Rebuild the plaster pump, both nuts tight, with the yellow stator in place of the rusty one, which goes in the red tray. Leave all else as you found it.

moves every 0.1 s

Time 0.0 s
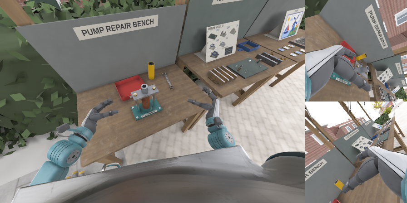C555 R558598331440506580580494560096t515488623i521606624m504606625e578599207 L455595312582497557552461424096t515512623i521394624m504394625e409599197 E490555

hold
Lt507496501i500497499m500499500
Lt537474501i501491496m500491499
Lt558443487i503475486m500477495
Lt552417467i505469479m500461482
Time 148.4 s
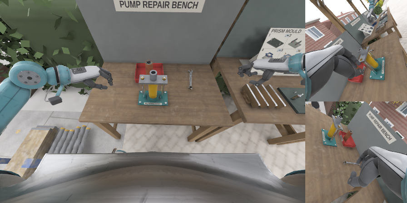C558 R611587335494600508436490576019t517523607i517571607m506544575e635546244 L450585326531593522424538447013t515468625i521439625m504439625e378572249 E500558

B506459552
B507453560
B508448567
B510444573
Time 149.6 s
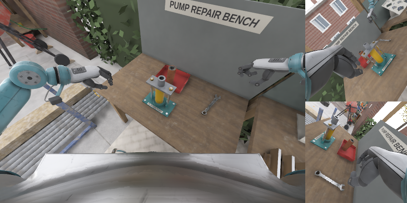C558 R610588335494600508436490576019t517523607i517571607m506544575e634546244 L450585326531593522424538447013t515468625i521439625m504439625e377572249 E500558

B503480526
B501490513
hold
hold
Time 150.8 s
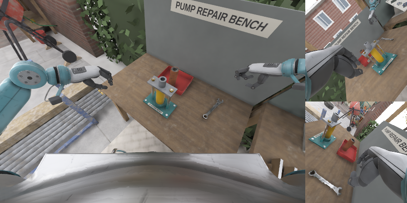C558 R610595335494600508436490576019t517523607i517571607m506544575e634548244 L450585326531593522424538447013t515468625i521439625m504439625e377572249 E500558

R500550502
R500554502
R500554502
R500554501
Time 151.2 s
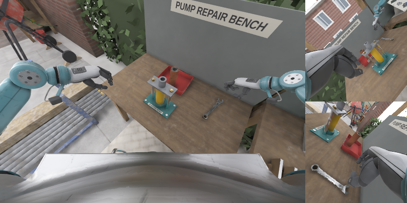C558 R611618336494599508436490576019t517523607i517571607m506544575e631560245 L450585326531593522424538447013t515468625i521439625m504439625e377572249 E500558

R500554501
R500554501500499500500
R500553502
R499547501
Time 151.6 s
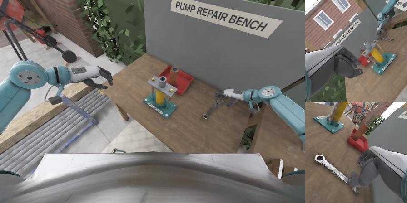C558 R610641336493599508435490575019t517523607i517571607m506544575e623573249 L450585326531593522424538447013t515468625i521439625m504439625e377572249 E500558

R500537501
R500528500
R500522500
R500512500
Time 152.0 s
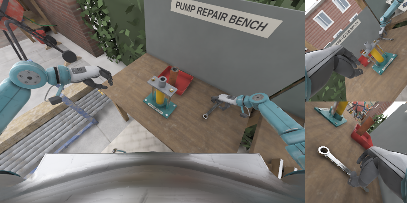C558 R610652336493599508435490575019t517523607i517571607m506544575e617580252 L450585326531593522424538447013t515468625i521439625m504439625e377572249 E500558

hold
R500500500
hold
R500501500
R500507500
R500514500
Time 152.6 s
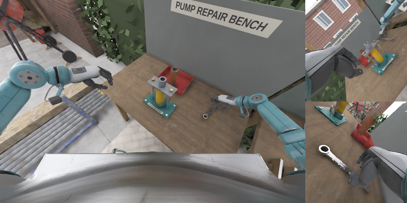C558 R610653336494599508435490575019t517523607i517571607m506544575e616581253 L450585326531593522424538447013t515468625i521439625m504439625e377572249 E500558

R500516501
R500515501500499500500
R500511500
R500509500
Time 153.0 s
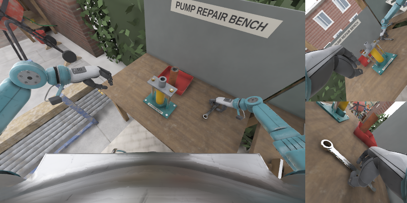C558 R610659336493599508434490575019t517523607i517571607m506544575e612584256 L450585326531593522424538447013t515468625i521439625m504439625e377572249 E500558

R501507500
R500506500
R500504500
hold
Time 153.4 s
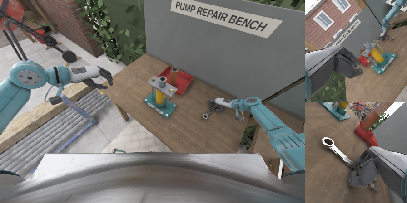C558 R611661337494599508434490575018t517524606i517571607m506544575e611585258 L450585326531593522424538447013t515468625i521439625m504439625e377572249 E500558

hold
Rt500502500i500498500
Rt500505500i500495500
R499503500500500500500
R499503500i501495500
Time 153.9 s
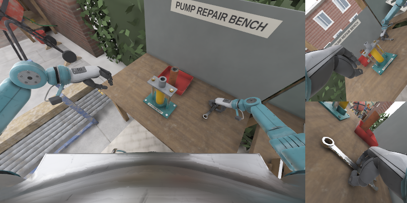C558 R611661337494600508434490575014t517527605i517567607m506544575e611584258 L450585326531593522424538447013t515468625i521439625m504439625e377572249 E500558

Ri501495500
Rt501501501i501495500
Rt501502501i500495500
Rt501503501i500495500
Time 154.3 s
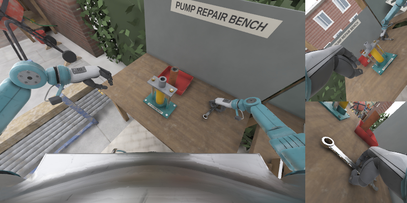C558 R611661337494600508434490575009t517529605i518562608m506544575e611585258 L450585326531593522424538447013t515468625i521439625m504439625e377572249 E500558

Rt501504501i500501500
Rt501500500i500499499m500500499
Rt501502499i501497498m500500498
Rt501503498i501494497m500500497
Rm500500497
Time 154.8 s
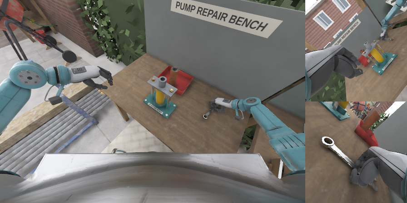C558 R611662337494599508434490575006t518531605i518561607m506544572e611585258 L450585326531593522424538447013t515468625i521439625m504439625e377572249 E500558

Rt500504499i501494498m500500497
Rm500500497
Rm500500497
R500501499m500500497
R500498499
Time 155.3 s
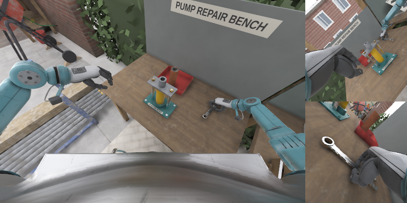C558 R610661337494599508434490575005t518532605i518561608m506544568e611585257 L450585326531593522424538447013t515468625i521439625m504439625e377572249 E500558

R500494499m500500497
R500491500
R500489500t500500499i501495497m500500497e508493495
R500489500e508493495
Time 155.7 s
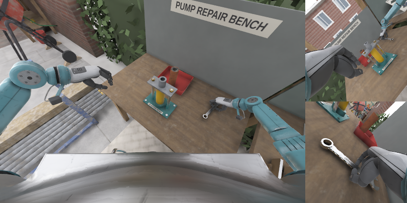C558 R610658337494599508434490575005t518532606i518561608m506544565e613583256 L450585326531593522424538447013t515468625i521439625m504439625e377572249 E500558

R501489500e508494495
R500485500i500496498m500500501e508494494
R500481500e510491493
R500478500
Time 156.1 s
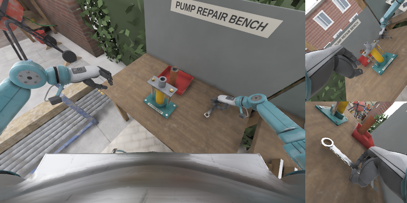C558 R610652337494600508434490575006t518531606i518561608m506544565e617580253 L450585326531593522424538447013t515468625i521439625m504439625e377572249 E500558

R500480499
R500487499t499502499m500500502
R500495500
hold
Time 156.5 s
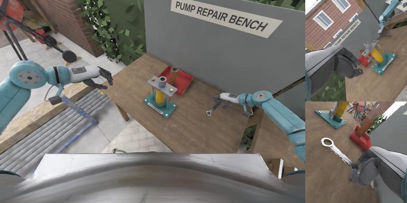C558 R610647336494600508434490575006t518531606i518561608m506544567e620577251 L450585326531593522424538447013t515468625i521439625m504439625e377572249 E500558

hold
R491493500500495500500
R482485499500490499500
R473478499500486498500
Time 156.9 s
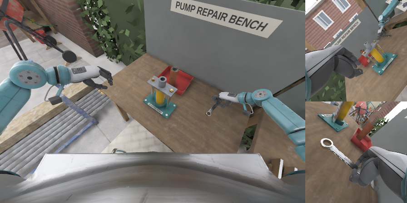C558 R607644336494600507429490570006t517531607i518561608m506544567e620576251 L450585326531593522424538447013t515468625i521439625m504439625e377572249 E500558

R467475498499483498500
R465473498499481498500
R464473498500481499500
R464473498500481499500
